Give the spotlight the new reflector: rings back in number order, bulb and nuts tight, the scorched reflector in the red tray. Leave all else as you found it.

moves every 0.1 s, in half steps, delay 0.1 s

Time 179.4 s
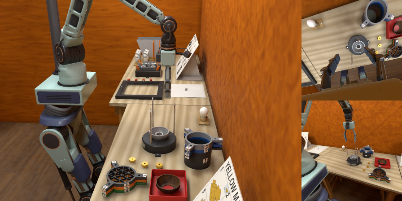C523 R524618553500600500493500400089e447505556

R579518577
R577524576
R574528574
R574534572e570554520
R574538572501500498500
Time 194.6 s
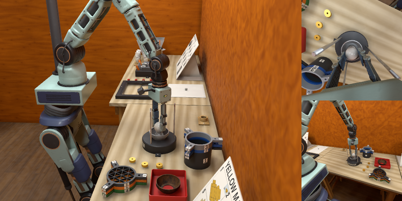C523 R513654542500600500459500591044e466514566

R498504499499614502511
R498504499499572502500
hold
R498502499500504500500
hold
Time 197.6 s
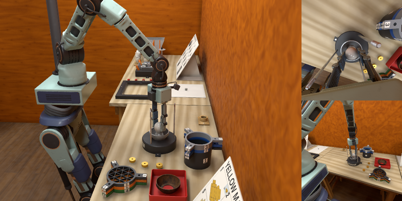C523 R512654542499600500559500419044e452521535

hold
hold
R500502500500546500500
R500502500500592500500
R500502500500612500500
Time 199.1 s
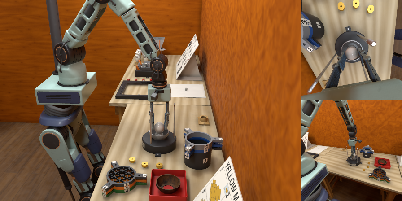C523 R513655542500600500400500509043e462514556

R499502497499564502500
R498502499499552502500
R498502499499548502500
R498502499499538502500
R500500500500498500500
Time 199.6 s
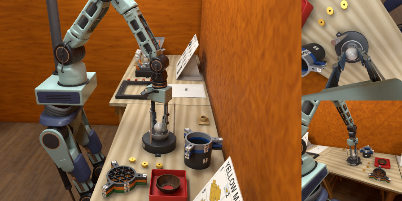C523 R513655542499600500420500560044e464514562

hold
hold
hold
hold
R500500500500510500500
R500500500501522498500
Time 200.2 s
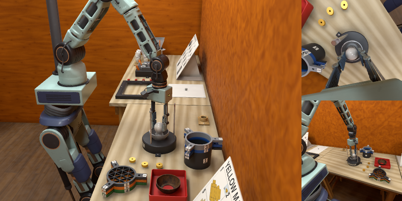C523 R513655542499600500418499558044e465514562

R500500500501524498500
R502500501500522500500
hold
R500500500
hold
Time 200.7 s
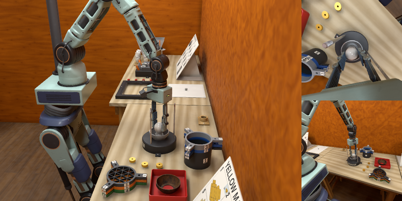C523 R513655542500600500427500569044e465514564

hold
R500498500500506500511
hold
hold
hold
R500500500
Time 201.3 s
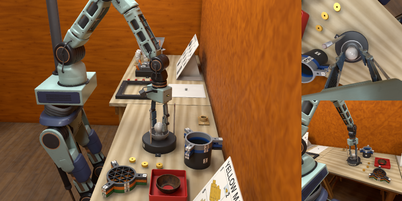C523 R513654542500600500429500570055e465514564

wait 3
R500488500
R500472500
R500446500
R500424500
R500406500
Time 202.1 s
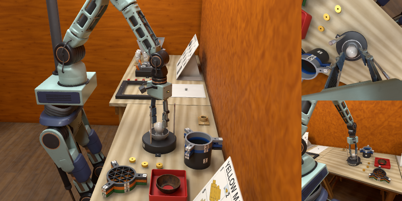C523 R513648542500600500429500570055e462511566

R500402500
R500408500
R500424500
R502452496
R511470490
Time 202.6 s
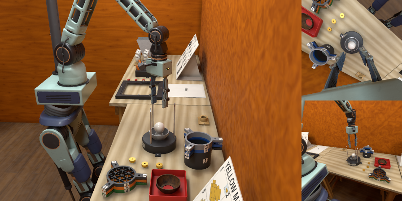C523 R513624542500600500429500570055e448502572

R526482477500498500500
R545486461500496500540
R563492446500496500540e546532464
R577498434500494500540e559544455
R581506430500494500540e564554453
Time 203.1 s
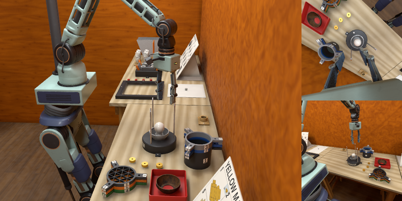C523 R522618534500600500427500569064e453505568

R580516432498494499540
R574530435498494499540
R571544438499494497534
R563562446499494497500
R552576454499494497500
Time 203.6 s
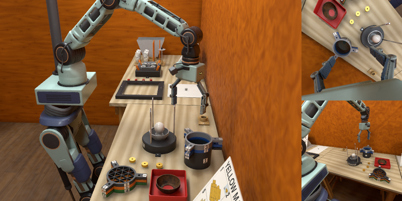C523 R542624516499600500424499564132e471523555

R536582470498494499500
R522580482
R511562492499498497500
R504536497
R500516500
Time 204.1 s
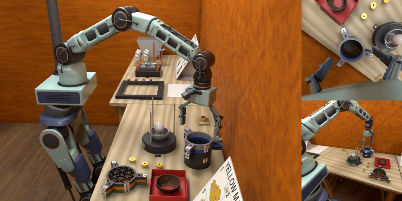C523 R551644508499600500421499561138e481541548

hold
hold
hold
hold
hold
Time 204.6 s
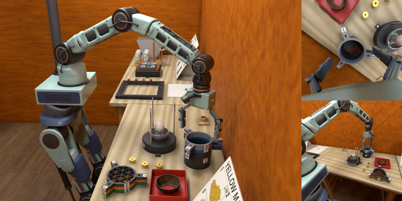C523 R551646508500600500421500561138e481541548

hold
R500510500
R500522500
R500534500
R499540502
R499536502
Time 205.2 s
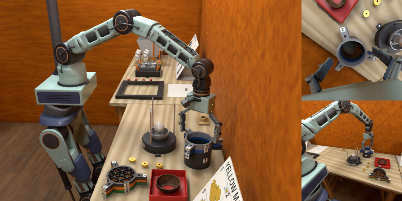C523 R551652508500600500421500561138e482543548

R500526500
R501520498
R500522500
R500520500
R500516500
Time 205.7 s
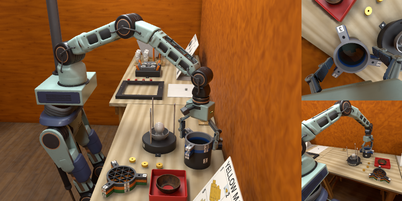C523 R551659508499600500421500561138e484547547

hold
R500502500
R500500500498500499460
R500500500500500500460
R500500500500500500460
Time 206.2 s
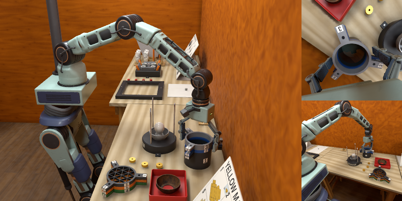C523 R551660508500600499421500561134e484548547

R500500500500500500460
R500500500500500500460
R500500500500500500490
R500500500500500500490
R500500500500500500490
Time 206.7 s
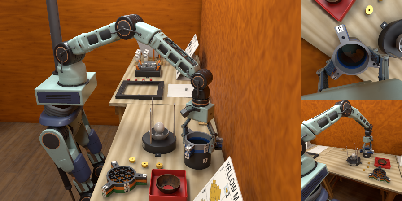C523 R551660508500600500421500561107e484548547

hold
hold
R500486500
R500470500
R499448502
R499430502e483464503
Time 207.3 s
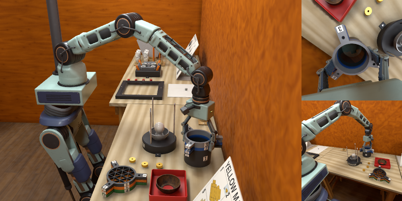C523 R551656508500600500421500561107e484546547

R496422503e480460504
R494424504e481460507
R490428507
R489426508
R488426512
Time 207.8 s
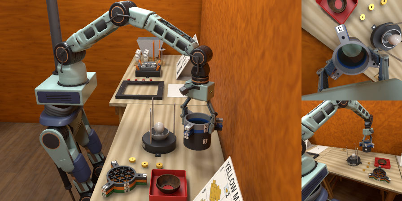C523 R550637510500600500421500561107e479535550

R485428513
R480432515
R478432518
R475434521
R474434523
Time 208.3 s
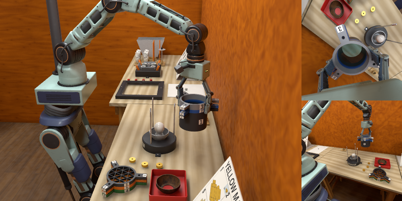C523 R545618514500600500421500561107e472524554

R469440528
R465442532
R460446534
R457450535
R454458538
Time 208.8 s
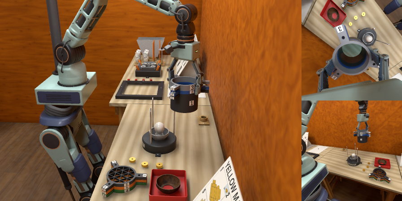C523 R535602522500600499421501561107e461511562

R452466542
R448476544
R446484545
R446498545
R448512546
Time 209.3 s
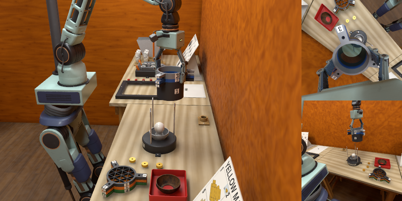C523 R522596534501600499421501561107e447501570

R455532539501498503500
R464548530
R481564518
R492570507
R499570502
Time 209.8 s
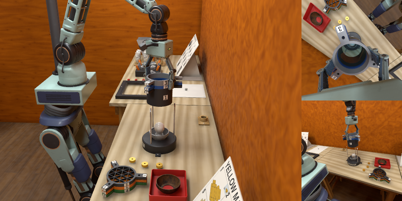C523 R513608542499600500420500561107e441498574

R500568500e526514481
R500552500
R498536499
R500514500
R500504500
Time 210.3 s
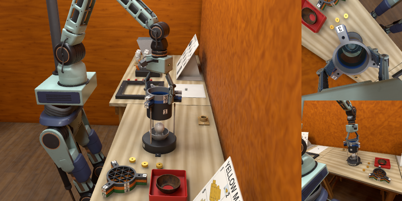C523 R512622542499600500421499561107e447501571

hold
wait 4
R500500500
R500504500
R500508500
R500508500
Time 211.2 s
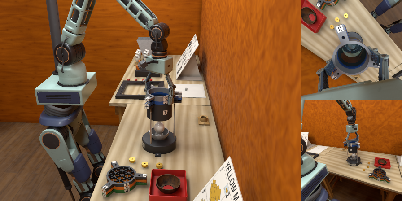C523 R513623542499600500421500561107e448501570

R498508499
R498508499
R500508500
R502510501
R500510500
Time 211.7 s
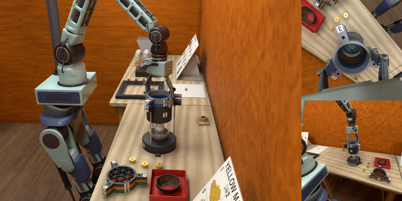C523 R512626541499600500421499561107e449502570

R500510500
R500508500
R500504500
R500502500
R500502500
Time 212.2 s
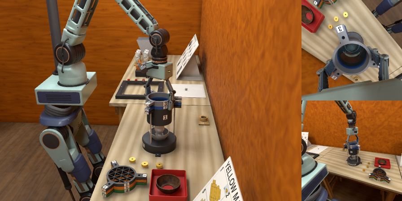C523 R513629541499600500421499561107e450503569

R500504500
R500506500
R500508500
R500510500
R500508500
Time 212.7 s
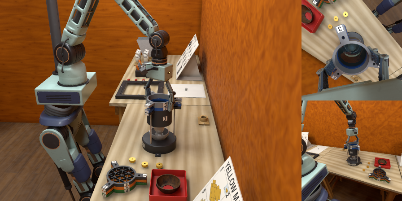C523 R513630541499600500421500561107e451504569

R500506500
R500504500
R500504500
R500506500501500498500
R500508500
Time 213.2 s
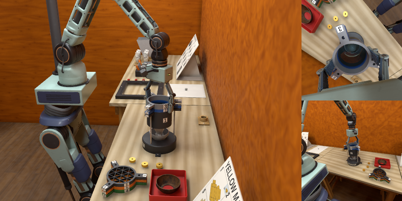C523 R513632541499600499421500561107e452504569

R500510500
R500512500
R500508500
R500508500
R500508500
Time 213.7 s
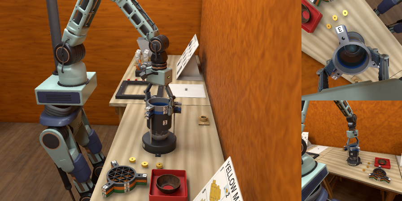C523 R512635541500600500421500561107e453505568

R500510500
R500508500
R500504500
R500502500
R500502500
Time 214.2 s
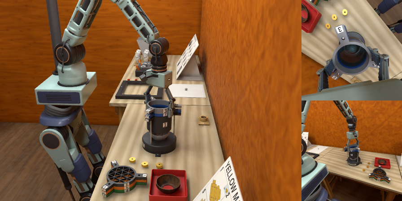C523 R512637541500600500421500561107e455506567

R500502500
hold
hold
R500510500
R500524500
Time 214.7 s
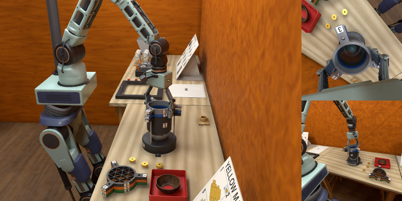C523 R512638541500600500421500561107e455506567

R500536500
R500540500
R500538500
R500530500
R500520500
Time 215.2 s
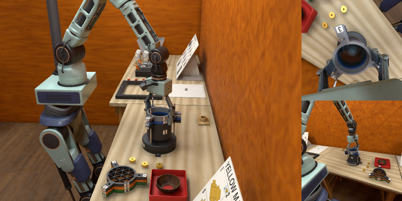C523 R512647541500600500421500561107e460510565

R500512500
hold
R500504500
hold
hold
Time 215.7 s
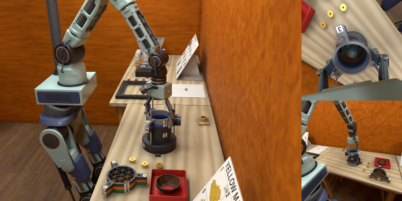C523 R512650541500600500421500561107e462511564

R500504500499500502531
hold
hold
R499498502
hold
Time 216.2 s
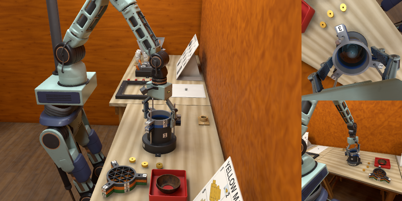C523 R512650541500600500421500561137e463512564

hold
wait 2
R500486500
R500468500
R500442500
R500418500
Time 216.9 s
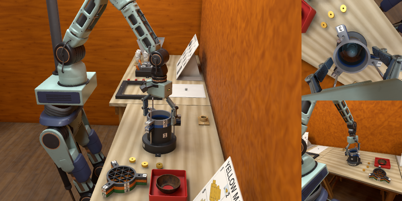C523 R512647542499600500421500561138e461510565

R500408500e449466516
R499414497
R493436481
R481464465
R467490438
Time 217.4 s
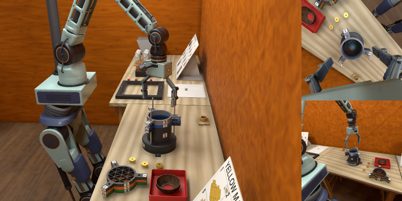C523 R512626540500600500421500561138e448502569

R457506418
R451522406
R450532404
R449538406
R448542407
